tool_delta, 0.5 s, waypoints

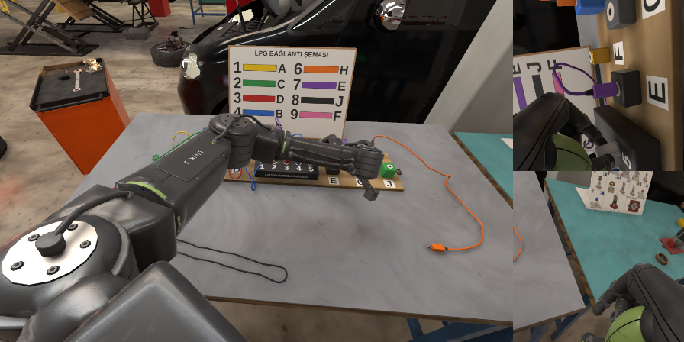R 602 339 38, -11 98 13, 76 0 66, 12, tips 15 28 124, 15 66 125, 6 44 74, -10 40 66, -21 39 60. L 174 489 534, -66 63 42, -57 -4 -82, 1, tips 17 -36 124, 16 -58 126, 7 -45 62, -10 -43 56, -22 -42 51. Base. Head 39 45. Camera 1376, 0 71 70, 100 0 0

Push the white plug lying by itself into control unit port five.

R500500500500500500499t500500500i499501500m500500500r500501500l500500500 L500500501500500500510t500509500i499491500m500500502r500501502l501501500 B500500500
